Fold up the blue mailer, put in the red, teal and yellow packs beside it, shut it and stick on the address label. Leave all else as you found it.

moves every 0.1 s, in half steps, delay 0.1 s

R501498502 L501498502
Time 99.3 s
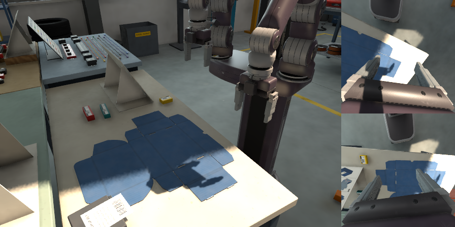C531 R529582486500600499567500426094e558492540 L567602414500600500567500426094e603502455

E491508
E472526
E453544
E449548
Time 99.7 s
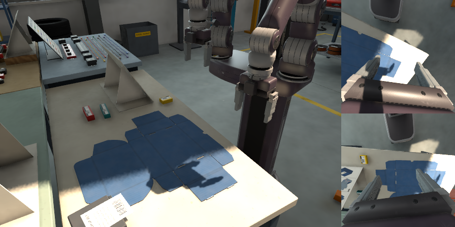C531 R529582486500600499567500425094e558492540 L567602414500600500567500426094e603502455

E464535
hold
hold
hold
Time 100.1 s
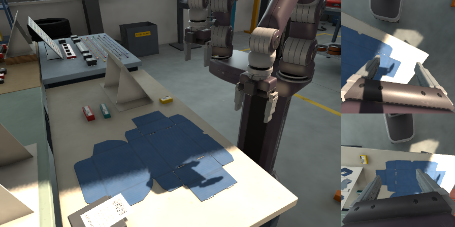C531 R529582486500600499567500425094e558492540 L567602414500600500567500426094e603502455

hold
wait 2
B501501498
B504509488
B509522470
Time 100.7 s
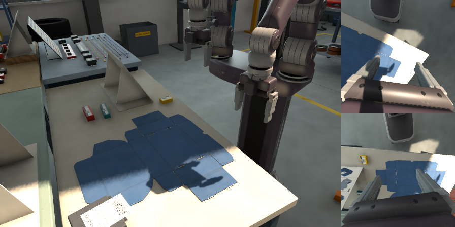C531 R529582486500600499567500425094e558492540 L567602414500600500567500426094e603502455

B514533454
B517538447
B517538448
B514530458
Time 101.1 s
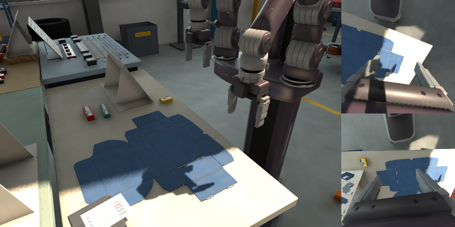C531 R529582483500600499557500418094e564492532 L558602407500600500558500418094e599502443

B508518474
hold
hold
hold
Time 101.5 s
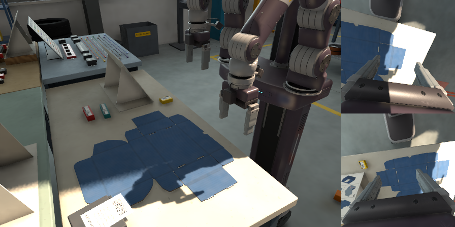C531 R528582480500600500550500413094e568492527 L550603402500600500550500414094e595502435

hold
hold
hold
hold
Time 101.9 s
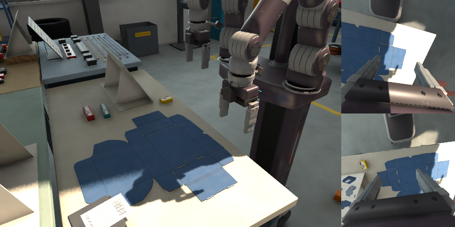C531 R528582481500600500550500413094e568492527 L550602402500600500551500414094e595502435

hold
R465526508498500503460 L480518495498500503460
R428556509497500505460 L458538485496500507460
R410568508497500505460 L449546480496500507460
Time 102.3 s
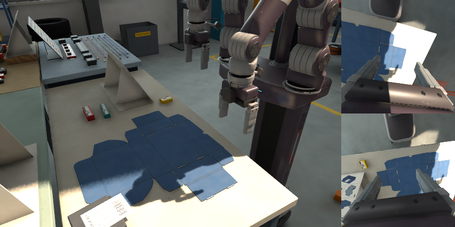C531 R525584481499600499550500413092e566492526 L549604402499600499551500414094e593503434

R409568509496500507460 L447546480495500509460
R412566511496500507460 L450546482495500509460
R414566512498500508477 L453544484495502509475
R412566511497500510500 L453542482495502509500
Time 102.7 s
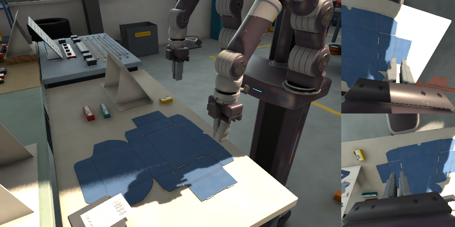C531 R506599483496600497550499413012e551498518 L538614397494600496551500414014e584511429

R412566511495500509500 L452544479496500507500
R413566507495500509500 L453544477497500505500
R413568503498500508500 L453542477497500505500
R417568496498500508500 L455542478
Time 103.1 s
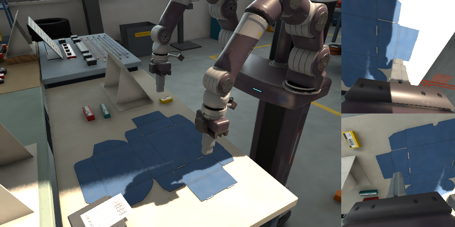C531 R487614484492599494550499414000e534508513 L527624393490599494550500413000e576519425

R418568489 L456542477500500504500
R422568480 L456542477
R425568470 L456542477499500502500
R426568464 L457542475
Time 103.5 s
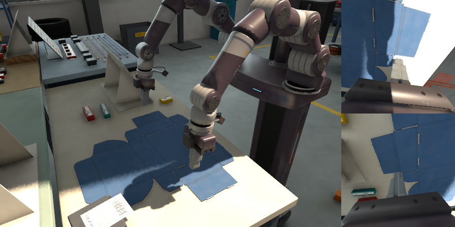C531 R469629482490599493550500414000e520523508 L517633387488599494550500413000e568530420

R433562464 L460538477
R460538477 L476524486
hold
hold
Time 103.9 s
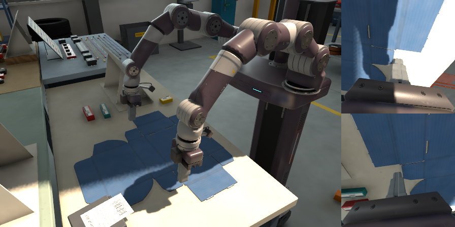C531 R456642475490599494550500414000e511540503 L509641383489599493550500413000e562542417

R502496501498500503500
hold
hold
R502520504 L501520503
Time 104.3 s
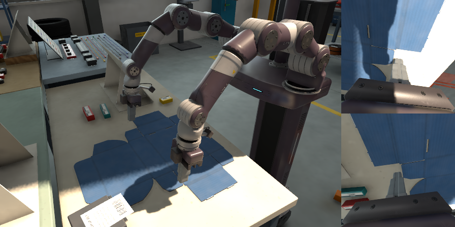C531 R456641475488599493550500414000e511540504 L509641383488599493550500413000e562542417

R508538507 L504538505
R507538504500502500500 L505538503
R503528502 L502528501
R502518501 L502518501
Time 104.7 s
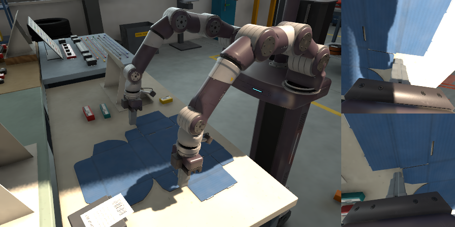C531 R456648475488599493550500413000e509544503 L509647383488599493550500413000e561546416

R502514501 L502512501
L502504501
hold
hold
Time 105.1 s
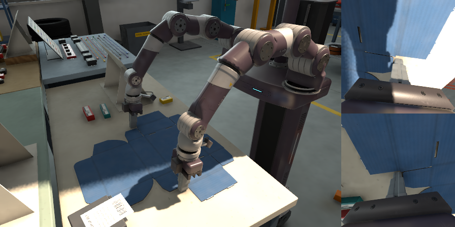C531 R456651475488599493549500413000e509546503 L509651383488599493550500413000e561548416

hold
hold
hold
R503496502 L503498502
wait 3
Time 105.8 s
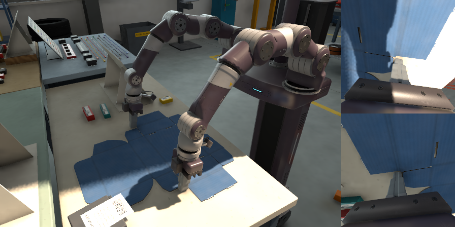C531 R457651476488599493549500413000e509546503 L510651383488599493550500413000e561548416

R502502501 L502500501
R502506501 L502504501
hold
hold
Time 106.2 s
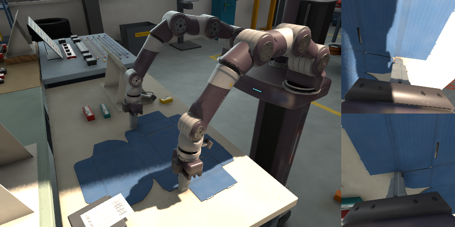C531 R457651476488599493549500413000e509546503 L510651383488599493550500413000e561548416

hold
R501508498 L501506498
R501514498 L499510497
L499510497
R501514498500498500500 L499510497500502500500
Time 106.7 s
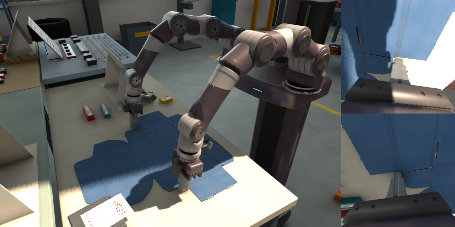C531 R457651476488599493549500413000e508547502 L510652383488599493550500413000e560549416

hold
hold
R510508503 L508504502
R517502507 L517500507
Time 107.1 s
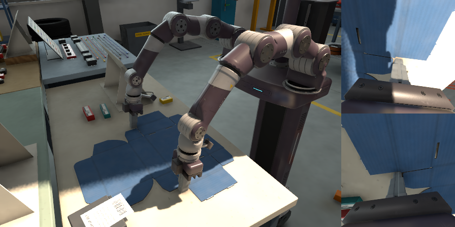C531 R457651476488599493550500413000e508548502 L510652383488599493549500413000e560550416

R518502508
L515500506
L511500504
hold
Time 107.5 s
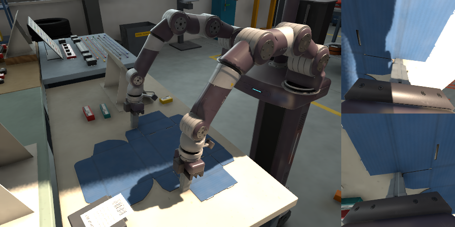C531 R458651476487599493550500414000e509545503 L511652384487599493549500413000e561547416

hold
B499500500
B493503499
B481509496
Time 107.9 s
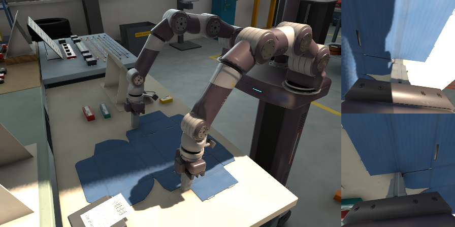C531 R458651476488599493550500414000e509545503 L512652384488599493549500413000e561547416

B468516493
B458521492
B451524491
B447526490
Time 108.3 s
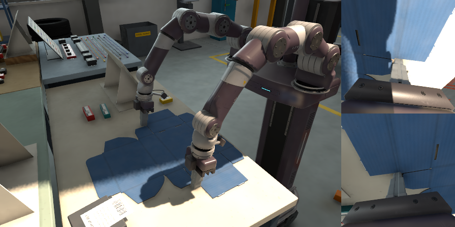C531 R472651480487599493549500413000e524544506 L523652387488599493548500412000e574546418

B447526489
R504502500 B453524490
B460520492
B471514495
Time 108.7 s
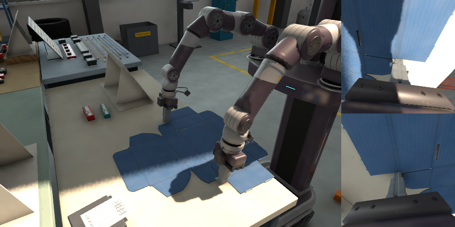C531 R496651486487599493546500411000e548545510 L545652391487599494545500411000e596547421

B484507497
hold
hold
hold
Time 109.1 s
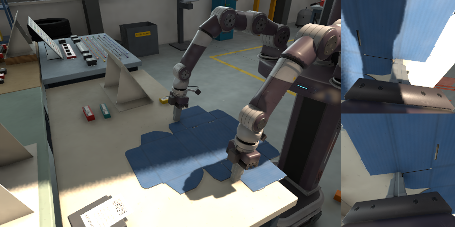C531 R506651488487599494545500411000e557545511 L553652392487599494544500410000e604548422

hold
hold
R496484498500500500500 L496486498
R493468496 L491474495
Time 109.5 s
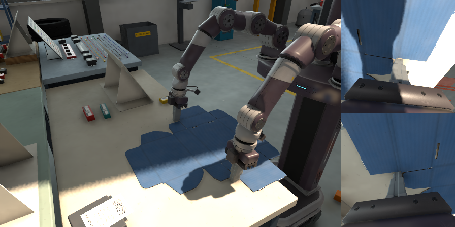C531 R505651488488599494545500411000e557545511 L552652392487599494544500410000e604547422

R500456500 L485468490
R515456501500496500540 L484470487502500501540
R545472482503478499540 L488478496510502507540
R574492461504458496540 L493486505517506515540
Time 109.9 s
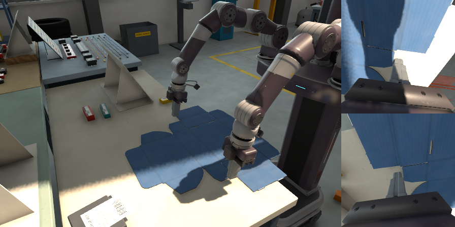C531 R505644487488599494546500411000e559539512 L549646390487599494544501410009e604546421

R587502452505448494540 L495488509521506520540
R589504449505446494540 L493488510523506521540
R588504450506448492526 L493486510521506520516
R588502450506448492500 L495486511522506518500
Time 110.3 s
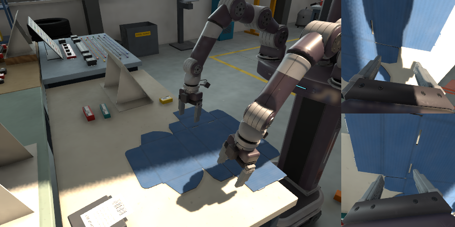C531 R522644478493600494574501433080e566534505 L547644392475596509539519410089e607545417

R588504450505446494500 L495486511524506519500
R584506453505448494500 L495486511523506521500
R565522465503462495500 L494486512523506521500
R539538480502478496500 L494488512521506520500
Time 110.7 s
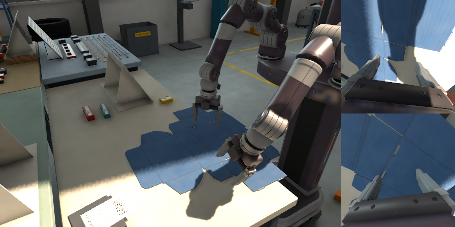C531 R540645467499600498594500466094e574532496 L546641394463589526531538413094e610546413

R518536491501490498500 L491502518519504516500
R504524500499496497500 L490516520515504514500
R501512503 L495512515509502509500
hold
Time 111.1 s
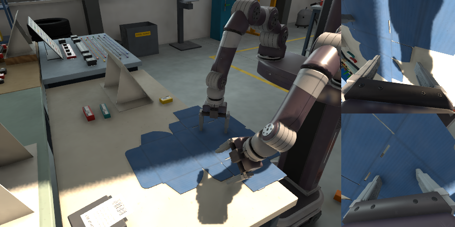C531 R546651464501600499597499476093e574537492 L544642397454579540522553418094e611552409

L501500503
hold
R501506503498500499500
R501504503495500506500
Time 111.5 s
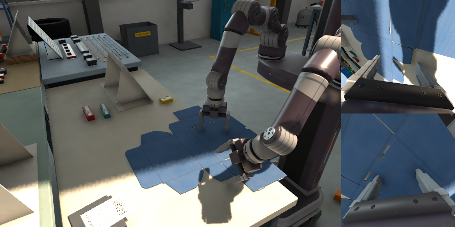C531 R546651464500600499597500476093e574537492 L544642398453578541521555419094e611553409

R501504503491500513500
R500502504489500521500
R500502504488500523500
R498502504490500520500
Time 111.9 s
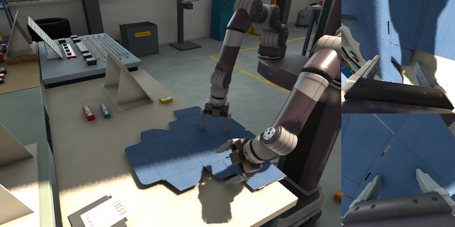C531 R546651464490599494597509476094e577534493 L544642398453578541521555419094e611553409

R501504503493500514500 L497498505
L489498521
L483500538
L483500538
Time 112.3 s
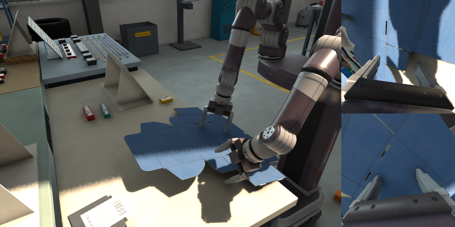C531 R546650464479597488595518475094e580533494 L543642399453578541521555419094e610552410

R499506502501500498500 L487498529
R498508504505500489500 L495494520
R499510502510500480500 L495492513
R497512501513500475500 L495488515
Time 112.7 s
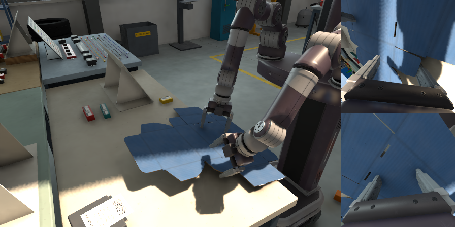C531 R546650464483598491596514475093e578532493 L540642405453578540522554419094e609551413

R497514501511500474500 L492484521
R499512502506500483500 L488480528
R499512502 L484476537
L481480546
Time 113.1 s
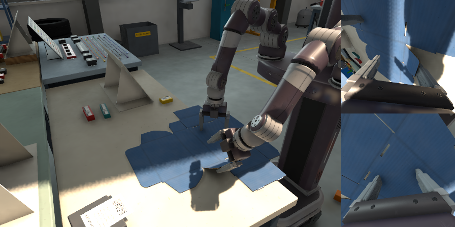C531 R546651464501600499597499476093e574537492 L538639409453578540521555419094e608548416

L476490557
L472504564503502499500
L470506559
L477514551
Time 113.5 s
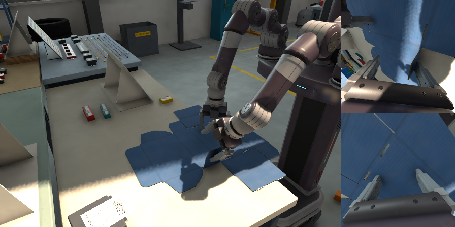C531 R546651464500600499597500476093e574537492 L533637420453579540521554419094e605546422

L481520542
L488522528
L495520515
L497510505
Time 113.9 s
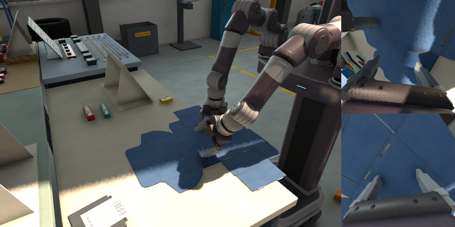C531 R546651464500600499597500476093e574537492 L529641428453578541521555419094e602549427

L498504504
hold
hold
L514478476502502501500
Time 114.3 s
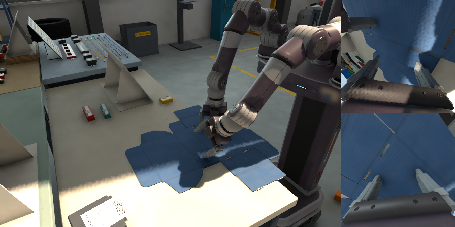C531 R546651464500600499597500476093e574537492 L529642429453579540521554419094e602550427

L534454450502502501460
R500510500499500497500 L557450437500502500460
L575462444498500499460
L596480479496500500460
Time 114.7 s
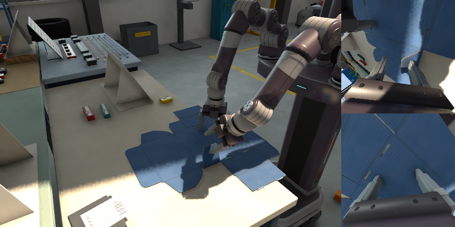C531 R546651464500600499597500476093e574537492 L538634419453578541520554419049e607543423

L611494516494500499460
L618504537494498499480
R500506500 L619508544492498498500
R497488496497500496500 L618512551492498498500
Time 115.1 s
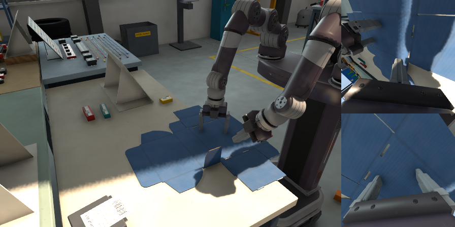C531 R546651464500600499597500476093e574537492 L561633422452580536521551417000e619531423

R494468486495502497500 L615514556492500498500
R483468458490502502500 L605518571495500497500e543482535
R473484433485500504500 L593524587496500498500
R467496418485500504500 L575532601
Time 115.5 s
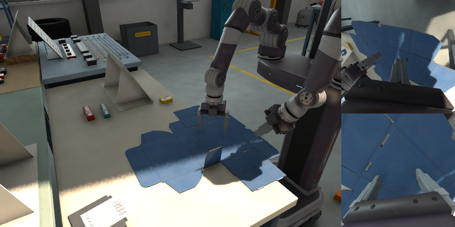C531 R543647457500600495597499475094e575535492 L584637436451582531523547414000e631525431

R466500416484502505500e499524488 L558538608e512522560
R466500416482500504500 L541548601
R466502420482500504500 L529558589e470548545
R477514444487500503500 L513570563
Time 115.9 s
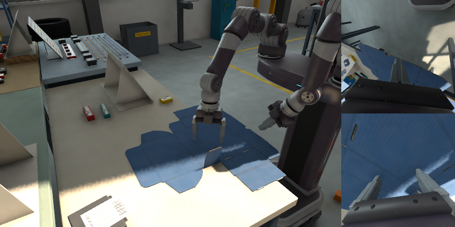C531 R535646439497599483597498475094e573543487 L594646457452582531523546414000e635530443

R487526469492500503500 L496576534498500499500
R496530487 L473556509e451556500
R501526498 L461530494
R502522501 L467494490
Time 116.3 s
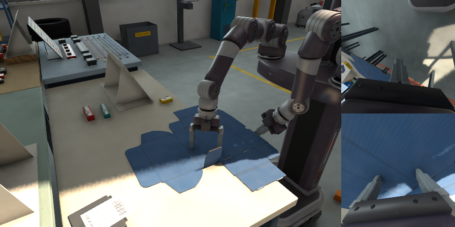C531 R533650433495598479597499475093e572551485 L591660463452582531523545414000e625543447

L479464492
L484448492
L478442491
L467442486
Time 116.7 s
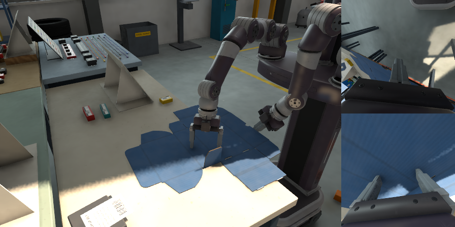C531 R533650433495597478597499475093e572552485 L588653462453583530523545414000e624538447

L457446483
L450452479
L446458479
L442470482
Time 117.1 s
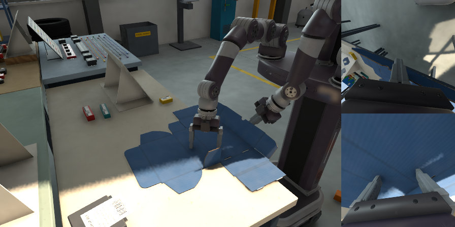C531 R532650433494597478597500475093e572552485 L580642458452583530523545414000e626528446

L440484485
L444498487
L450508488501500503500
L459514488
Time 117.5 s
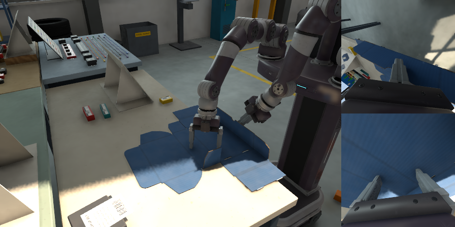C531 R532650433494597478597500475093e572552485 L569640455453583531523545414000e621527444

L468518488
L478520491
L485518495
L490516497
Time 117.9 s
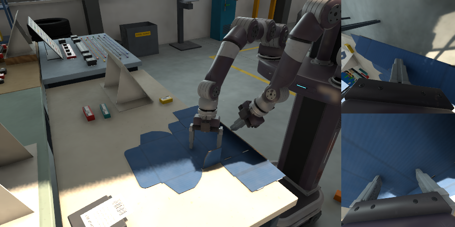C531 R532650433494597478597500475093e572552485 L563643453452582531523546414000e617531443

L492518498
L492520498
L494520499
L494520499
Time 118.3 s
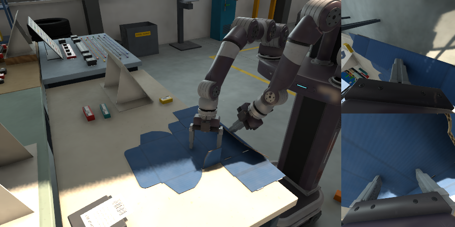C531 R532650433494597478597500475093e572552485 L562644452451581531522546414000e615533442

L494520499
L496520500
hold
hold
